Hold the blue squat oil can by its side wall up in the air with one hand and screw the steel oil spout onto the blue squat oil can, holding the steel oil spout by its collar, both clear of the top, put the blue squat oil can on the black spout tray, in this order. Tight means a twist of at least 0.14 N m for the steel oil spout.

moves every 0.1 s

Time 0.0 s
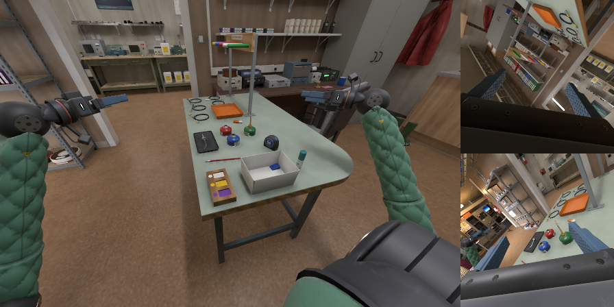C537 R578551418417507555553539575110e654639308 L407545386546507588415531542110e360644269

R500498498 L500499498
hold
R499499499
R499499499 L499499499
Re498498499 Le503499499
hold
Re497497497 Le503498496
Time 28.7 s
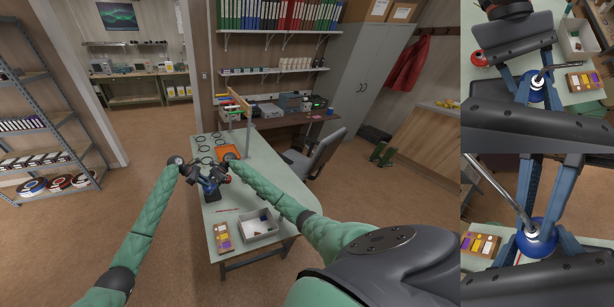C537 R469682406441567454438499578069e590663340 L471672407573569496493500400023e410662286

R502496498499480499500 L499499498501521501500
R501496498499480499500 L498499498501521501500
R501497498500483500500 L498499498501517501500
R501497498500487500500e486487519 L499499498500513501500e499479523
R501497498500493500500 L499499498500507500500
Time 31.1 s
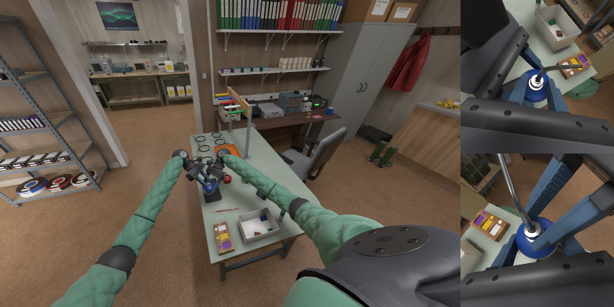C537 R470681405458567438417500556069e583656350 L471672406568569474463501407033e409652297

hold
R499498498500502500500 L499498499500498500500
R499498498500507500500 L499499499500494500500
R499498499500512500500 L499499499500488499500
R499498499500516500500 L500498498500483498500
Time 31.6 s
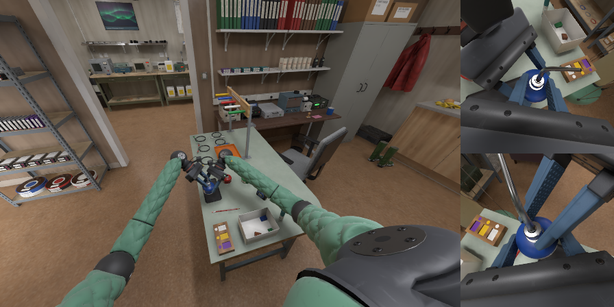C537 R469681405451567444425500566069e586657348 L471672406571568482475501403033e408655294

R499498499500519500500 L500497498500481497500
R499499500500520500500 L500497499500480497500
R499498500500520500500e508512482 L501498500500480498500
R499498500500520500500 L501499500500480498500
R499499500500520501500 L500498500500480497500
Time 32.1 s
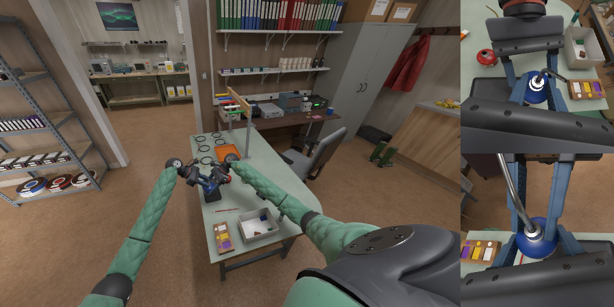C537 R469681406434567465453500588069e594663339 L472671407575565509512501401033e409665282

R499499501500520501500 L500498499500480497500
R499499500500520500500 L500498499501480498500
R499498500500520500500e503511480 L500498499501480498500
R499498500501520500500 L500498500501480497500
R499499499501520500500 L500498500501480497500
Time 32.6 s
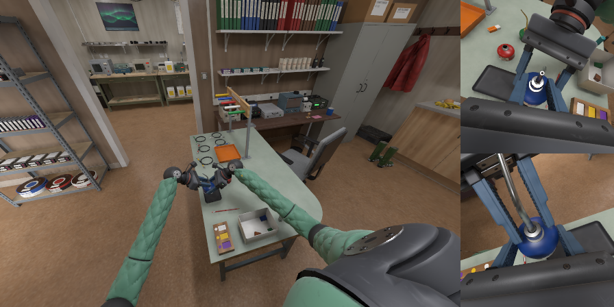C537 R468681407426567491488500599069e599669327 L472671408570562537547500412033e413674269

R500499500500520500500 L500498500501480498500
R499499500500520500500e495513480 L500498500502480498500e523514483
R499498501500520500500 L500498501502480498500
R499498500500520500500 L500499500502480498500
R500498500501519500500 L499498500502481499500
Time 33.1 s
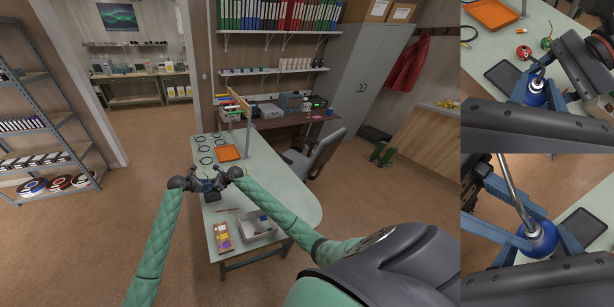C537 R468681408428567518525501597069e598675316 L471671409554558561575500434033e424682258

R500498500501516500500 L499499500501484499500
R500499499500511500500 L500498500501489499500
R499499499500505500500 L499499499501495500500
R499499499 L499499499
hold
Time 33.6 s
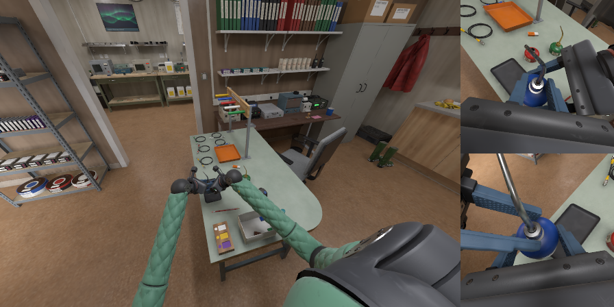C537 R468681409431566528538500593069e595679310 L471671409545557569584500445033e431685254

L500498499500500500485
hold
hold
hold
R499498498500498500500 L499498499500502500500
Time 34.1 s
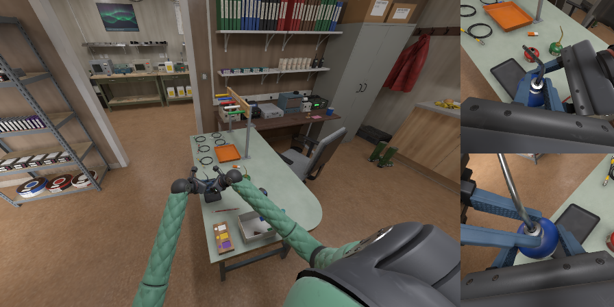C537 R468681409431566528537500593069e595678310 L471671409545557568583500445023e431685255

R499498498500493500500e501496511 L499499499500507500494
R499498498500487500500 L500499499500512500500
R499499497501483500500 L500499498500517500500
R500498497501481500500 L501498498500519501500e476487520
R500498496500480500500 L501498497500520501500
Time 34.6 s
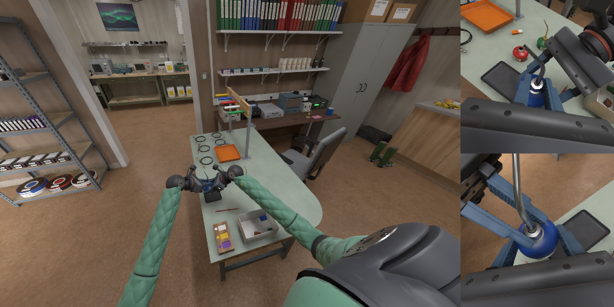C537 R468681408426566509512500599069e599673319 L472671409562557554566500425023e422681260

R501497496500479500500 L501497497500520500500
R501497496500479500500e495488525 L500497497500520500500
R501497496500479499500e491489524 L500498497500521501500
R500497496500480500500 L499498496501521501500
R500497497500479500500 L499498497501521500500
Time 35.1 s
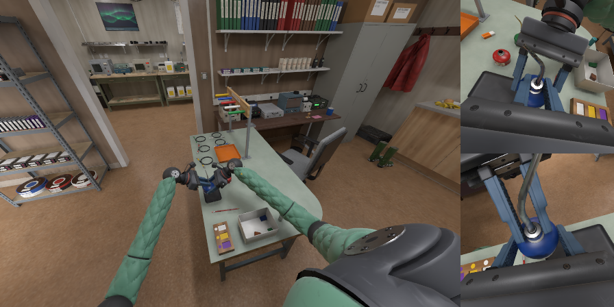C537 R468682407428566481475500597069e599667330 L472671408577557528534500406023e412674270

R501498497500479500500 L500498497500520500500
R502497497500480500500 L500497497500520501500
R502497497500480500500 L500498496501521501500
R501497497500479499500 L499498497501521500500
R501498498500479499500 L498498497500520500500
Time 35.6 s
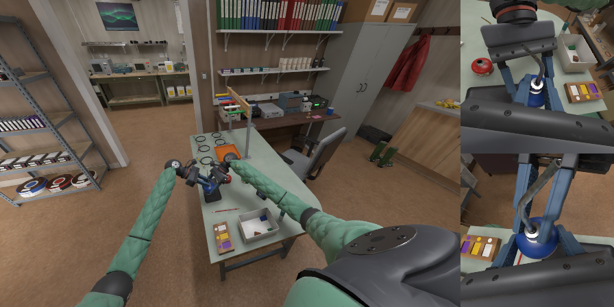C537 R469681406440567456441499581069e594661341 L472671407582557498497500400023e409664283

R501497498500480500500e475490522 L498498497500520501500
R501498498500480500500 L499498497501520501500
R501497497500481500500 L499498496500519500500
R501498498500484499500 L499498497500516500500
R501498498500489499500 L499498497500511500500e501480522
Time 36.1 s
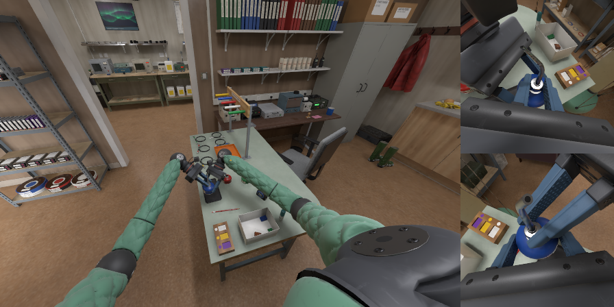C537 R469681405457567439418500557069e585656350 L472671406577557472465500406023e409654295

L499498498500505500500
R500498498500499500500
hold
L500498498
L500499499500500500510
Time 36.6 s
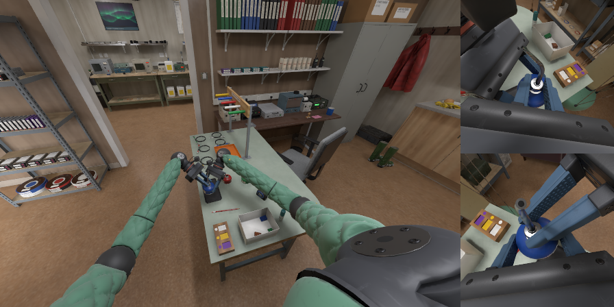C537 R469681405459567438417500555069e584655352 L472671406576557470463500407023e408652297

L499499499
hold
hold
R500498499500502500500 L501498498501498501500
R499498499500507500500 L501497498501493501500
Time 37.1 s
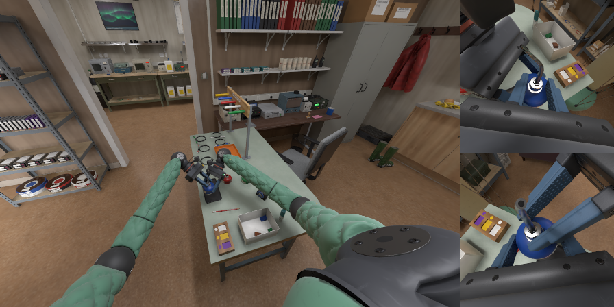C537 R470681405457567439418500557069e584655351 L472671406577558472465500406033e408652297

R499498499500513500500 L500497499500488500500
R499498499500517500500 L500497499500483499500
R499498499500519500500e509512484 L500498499500480499500
R498499499500520500500 L499498500500480500500
R498499500500521500500 L500499501500480500500
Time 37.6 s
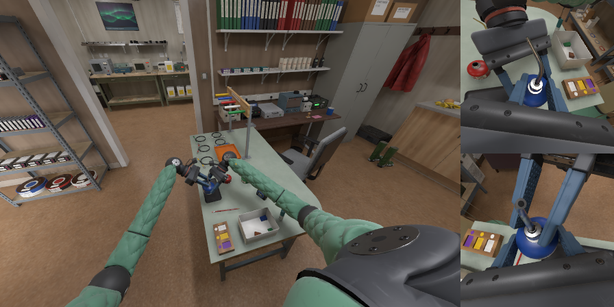C537 R469681406440567456441500581069e592660343 L472670407582557498497500400033e406661286

R499498501500520501500 L500499501500480500500
R499499500500520501500 L499499500500480499500
R499498500501520500500 L499498500500480499500
R499498499501520500500e505511481 L499499500500480500500
R500498500500520500500 L499498500501480500500
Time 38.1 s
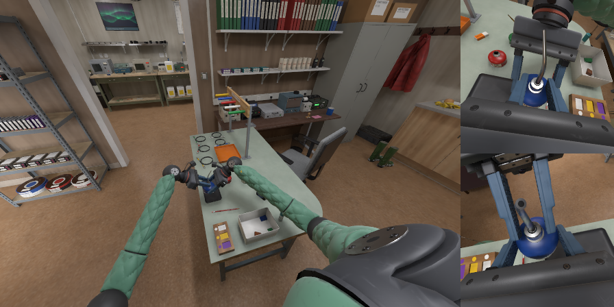C537 R469681406428567481474500597069e599665333 L472670408577557527533500406033e408670273

R499499500500520500500 L499498500501480500500
R499498501500520500500 L500499500500480500500
R499499500500520500500e498512480 L500499500500480500500
R499499500500520500500 L499499500500480500500
R499499499501520500500 L498499500501480500500
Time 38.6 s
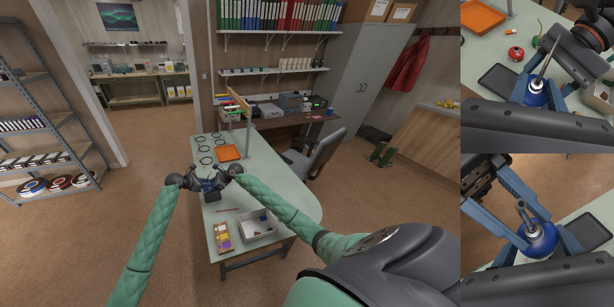C537 R468681408426567507510500599069e601671322 L472671409562557553565500424033e413678262

R500499499501520500500 L499500500501479500500
R500498500500519500500 L499500499500481499500
R500498500500516500500e485515482 L499498499500484500500e527509492
R499498500500512500500 L499499500500488500500
R499499499 L500499499
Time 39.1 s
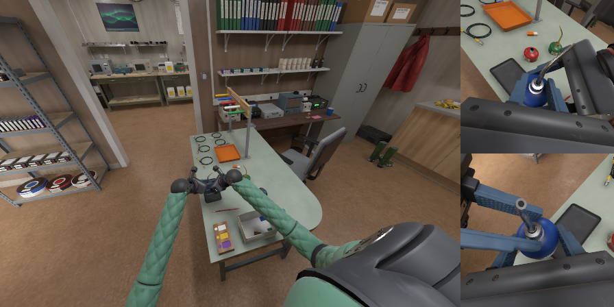C537 R468681409431566528538501593069e597677312 L471671409545557568583500445033e425684255

hold
hold
L500498499500500500484
hold
L500498498
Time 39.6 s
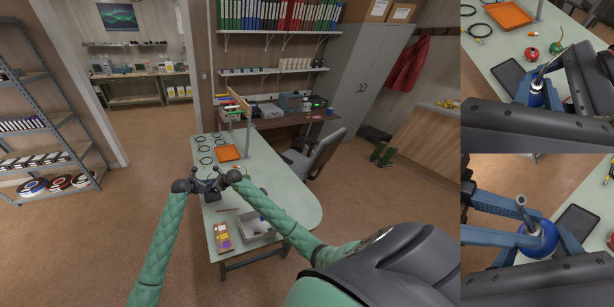C537 R468681408431567528538501593069e597678311 L471671409545557569584500445023e426684255

hold
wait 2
R500498499501498500500 L499499499500502500500
R500498498501493500500 L500499499500507500500
R500498498500488500500 L500499498500512501500
R500497497500483500500 L500499498500517501500
